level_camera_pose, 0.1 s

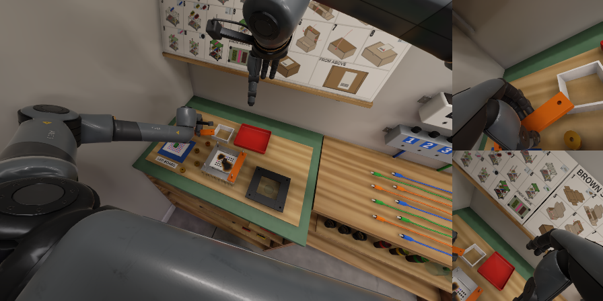R 77 259 377, 0 100 0, 27 0 96, 96, tips 17 -13 122, 29 106 123, 6 107 125, -18 107 121. L -136 632 547, 0 100 -1, 4 -1 -100, 26, tips 16 -24 123, 25 -67 124, 6 -67 124, -13 -42 57. Base. Head 16 56. Camera 712, 0 83 56, 100 0 0
R519565344500600500527500596096t500500500i500500500m500500500r500500500 L466658387500600499504499400026t500500500i500500500m500500500r500500500 B500500500 E500500

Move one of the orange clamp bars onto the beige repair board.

L461665395500600498474499404011t503474492i499514496m500513495
